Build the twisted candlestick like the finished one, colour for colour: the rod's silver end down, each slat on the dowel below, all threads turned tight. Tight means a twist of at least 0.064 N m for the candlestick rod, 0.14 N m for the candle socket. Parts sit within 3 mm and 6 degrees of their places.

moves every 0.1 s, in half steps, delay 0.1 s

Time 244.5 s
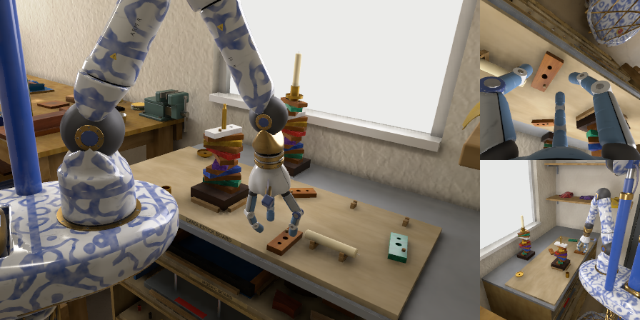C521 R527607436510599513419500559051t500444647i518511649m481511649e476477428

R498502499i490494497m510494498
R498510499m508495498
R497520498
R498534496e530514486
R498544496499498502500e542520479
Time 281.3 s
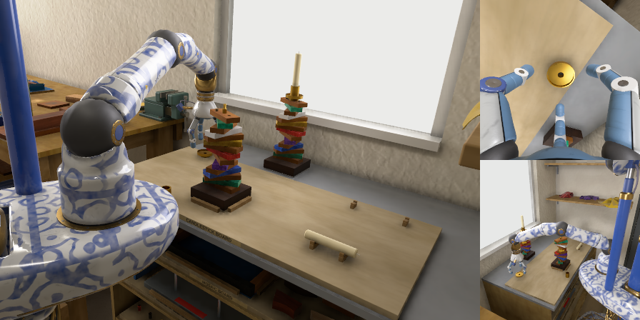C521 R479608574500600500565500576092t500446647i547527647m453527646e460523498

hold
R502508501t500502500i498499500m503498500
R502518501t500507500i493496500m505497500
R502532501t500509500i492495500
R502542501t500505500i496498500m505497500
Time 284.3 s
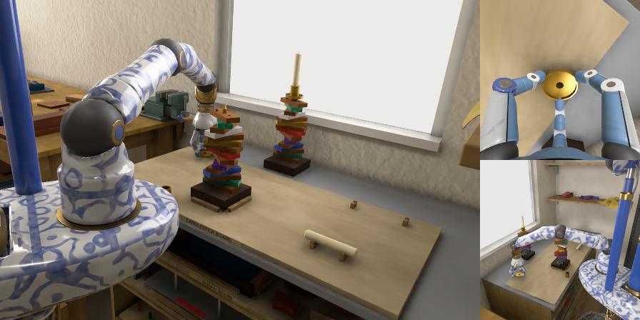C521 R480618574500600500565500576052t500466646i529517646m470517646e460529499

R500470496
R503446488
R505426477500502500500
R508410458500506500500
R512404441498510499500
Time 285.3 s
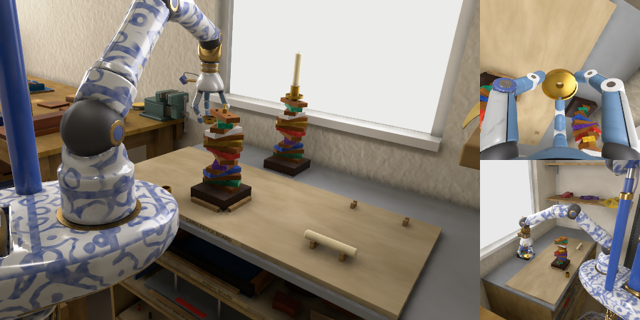C521 R484579553500600501573499568052t500466646i529517646m470517646e459496480

R514402430497514501500
R516406424497516501500
R518412421497516501500
R518418417497514501500
R519424412498514499500
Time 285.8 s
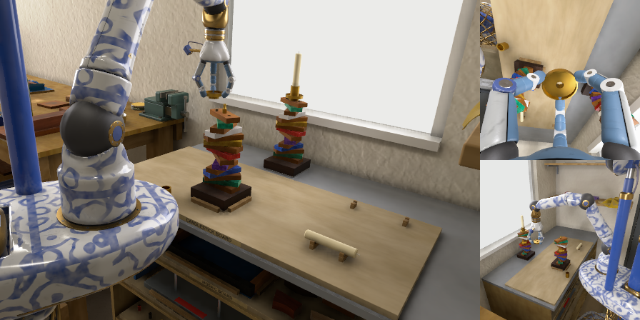C521 R489554534501600500581499558052t500466646i529517647m471517646e456481462

R521430404500514500500
R520436399499514502500
R522446395497512501500
R522450395497512501500
R523458403497510501500
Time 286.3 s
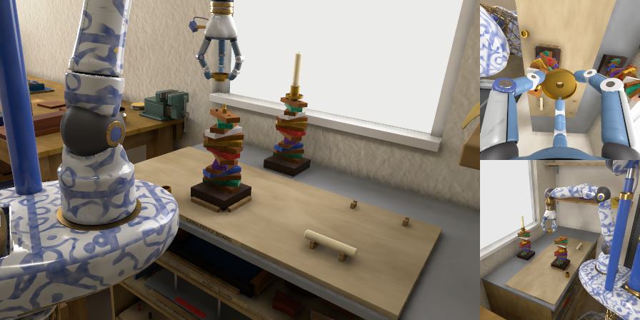C521 R495536505501600501588499547052t500466646i529517647m471517646e450471437

R520464418497508501500
R514476442
R508484465
R504492483
Ri486492495m512492496
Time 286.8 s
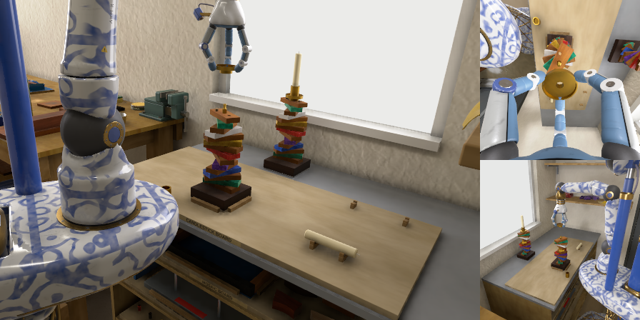C521 R498530492500600500590500544052t500466646i529517647m471517646e447470429

hold
hold
R500508500500502500500
R500520500
R500540500
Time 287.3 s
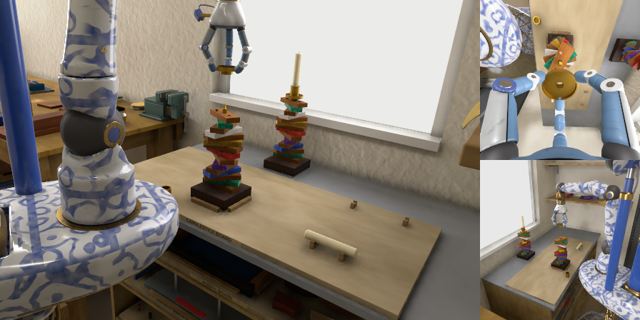C521 R498532491500600499590500543052t500466646i529517647m470517646e447470429

R500556500503500499500
R500564500
R499562497
R500550500
R500536500
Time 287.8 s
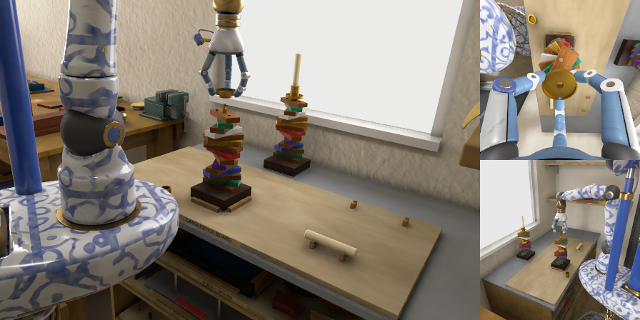C521 R498547491501600500590499543052t500466646i529517647m470517646e447470429

R500526500
R500518500i487490495
hold
hold
hold
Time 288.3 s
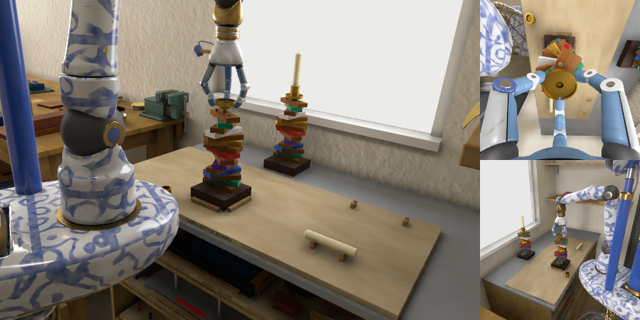C521 R499552491501600501590499543052t500466646i529517647m470517646e448470430

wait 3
R498500499
R498502499
R500502500
R500504500
R500504500
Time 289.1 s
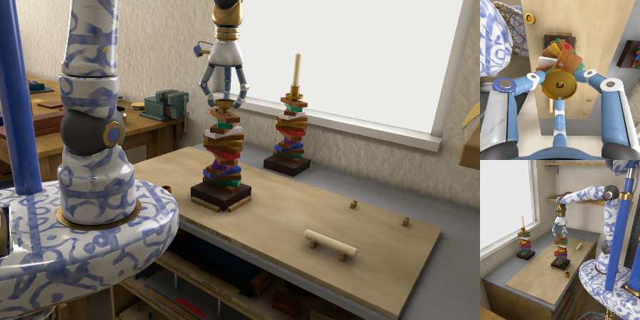C521 R498553491501600501590499543052t500466646i529517647m470517646e447470430

R500506500
R500506500
R500508500
R500508500
R500508500
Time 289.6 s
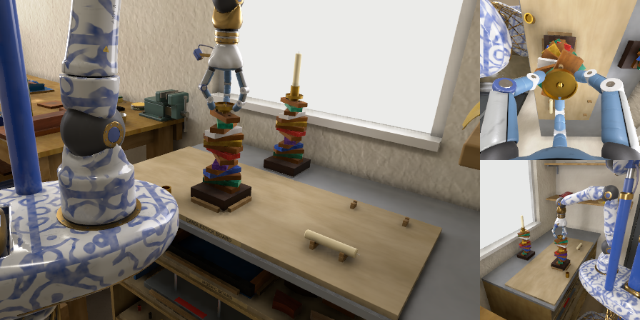C521 R498555491501600501590499543052t500466646i529517647m470517646e448470431

R501506498
R501504498
R498504499
R500506500
R500498500
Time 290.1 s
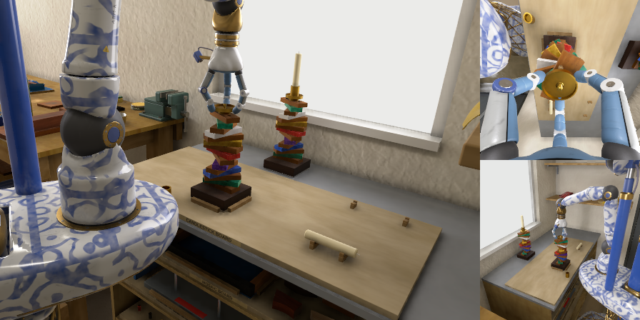C521 R498556491501600501590499543052t500466646i529517646m470517646e448470431

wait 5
Rt500507499i492494498m507495498
Rt500501500i499499500m501499500
Rt500499500i501500500m499500500
Rt500499500i501501500m499501500
Rt500498500i501501500m499501500
Rt500498500i502501500m498501500
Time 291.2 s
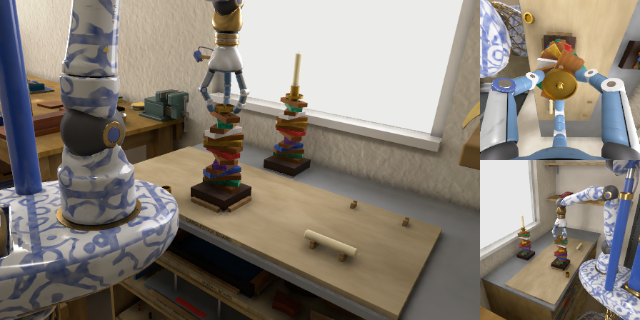C521 R498556491501600501590499543057t500463647i531518647m468518646e448470431

Rt500494500i506504500m495503500
Ri506503500m495503500
hold
hold
Rm499501500
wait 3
R500494500
R500484500
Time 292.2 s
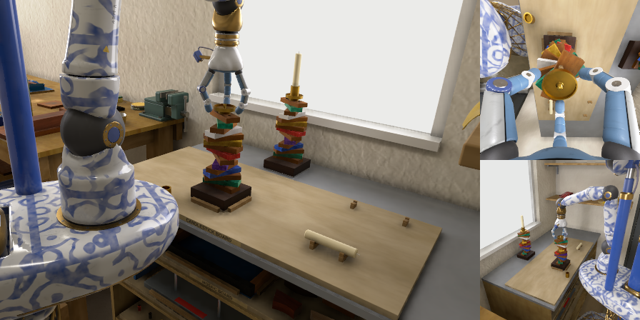C521 R498556491501600501590499543069t500457647i537521647m463521646e448470431

R495468504500498500500
R485450519500494500500
R472444544500488500500
R453456572500482500500
R437472590500472500500
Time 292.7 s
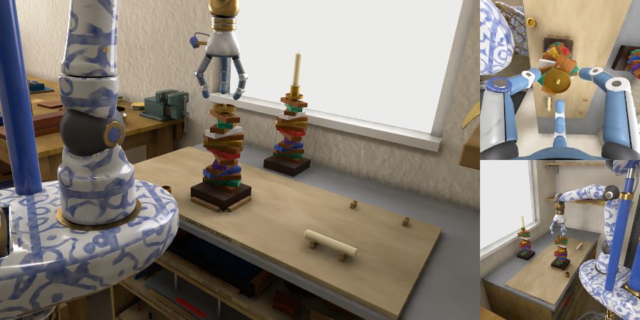C521 R494545498501600501587499549069t500457647i537521647m463521646e447470432

R431482596500464500500
R427498586500454500500
R423532560500438500500
R430564524502432501500
R447588482501438503500
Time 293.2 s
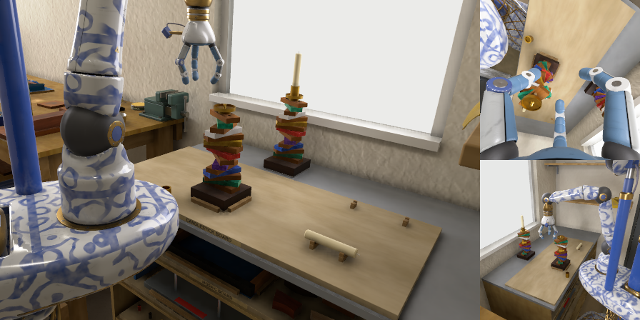C521 R477545517501600500564499577069t500457647i537521647m463521646e448472441

R466598454502450501500
R475600439500456500500
R480598435500458500500
R482598436500460500500
R480598435500462500500
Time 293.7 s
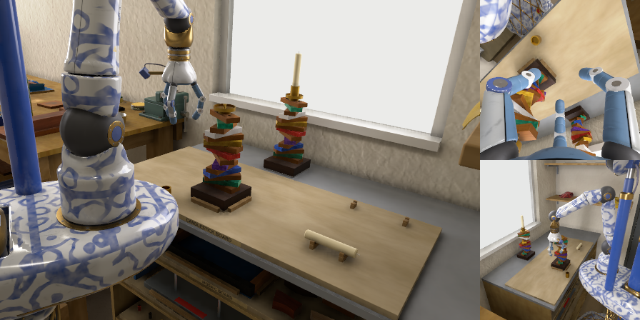C521 R466571506500600501520499598069t500457647i537521647m463521646e446471436

R479598436499466502500
R481596438499470502500
R484584444498474499500
R486568455498480499500
R491546470500488500500
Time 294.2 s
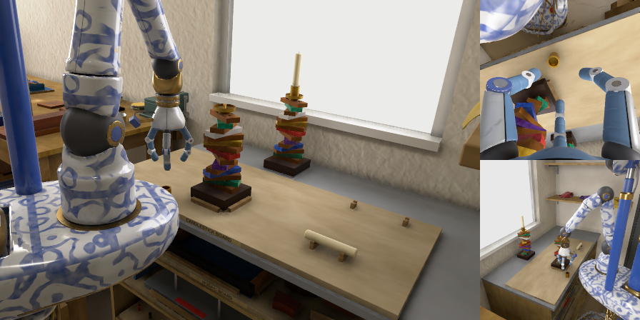C521 R462596490500600500489500599069t500457647i537521647m463521646e447471439

R495526482500494500500
R498510492
hold
R500500500
hold
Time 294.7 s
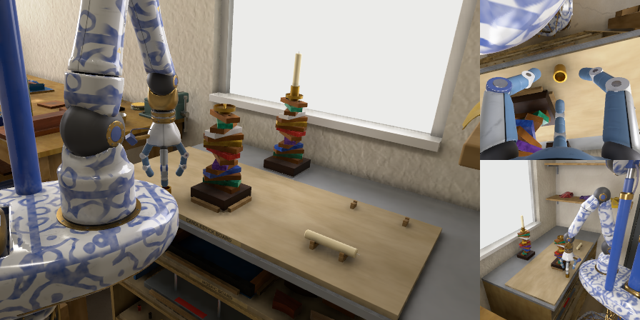C521 R460603485500600500483500599069t500457647i537521647m463521646e448472442

R500502500t500505500i496498500m504498500
R502512501t500510500i491495500m509495500
R502526501t500512500i490494500m510494500
R502542501t500504499i495497499m505497499
R502546501t500501500i499500500m501500500
R502538501t500501500i498499500m501500500
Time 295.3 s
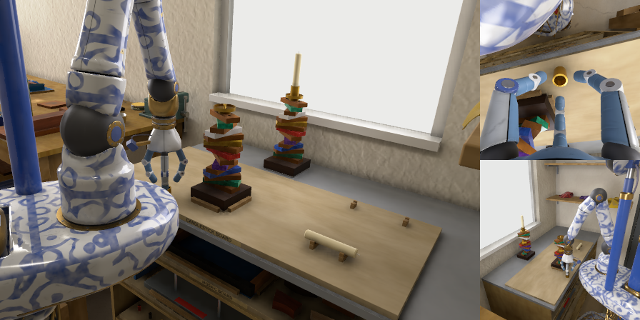C521 R460610485500600500483500599049t500467646i528516647m472516646e452475451

R500524500t500506499i493496498m506497499
R500512500t500502500i498499500m502498500
Rt500503499i496498499m504498499
Rt500499501i502501501m499500501
hold
